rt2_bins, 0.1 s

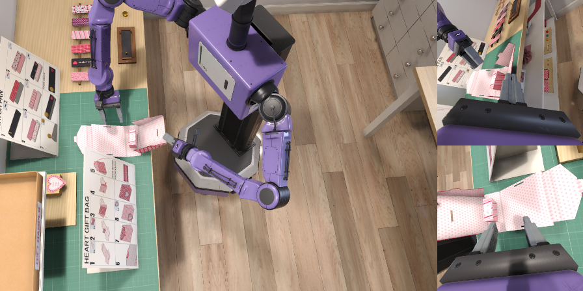R 482 -198 104, 21 48 -85, 86 -50 -6, 56. L 346 -10 87, 14 -90 -41, -51 29 -81, 0. Base. Camera 674 524 1638, -29 -23 -93, -78 62 9

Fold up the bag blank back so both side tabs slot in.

0 121 138 125 126 128 127 104 126 129 124 124 121 128 255 128 128 128
